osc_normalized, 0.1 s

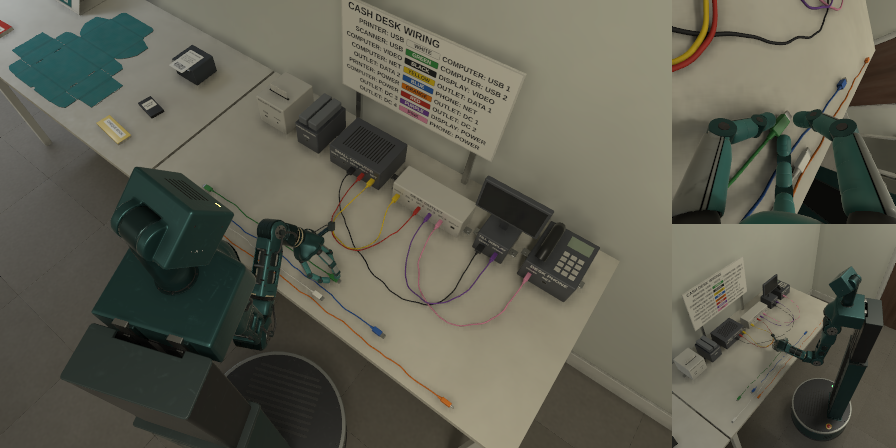R 373 -131 21, -27 -69 -67, -93 1 36, 25, tips 0 -20 152, 19 11 152, -18 10 152. Base. Camera -212 -349 1292, 50 17 -85, 28 -96 -3

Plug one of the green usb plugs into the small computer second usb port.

[0.000, -0.001, -0.003, 0.000, 0.000, 0.000, 0.89, 0.000, 0.000, 0.000, 0.000, 0.000, -0.006, -0.002, 0.002, -0.006, 0.000, 0.000, 0.000]
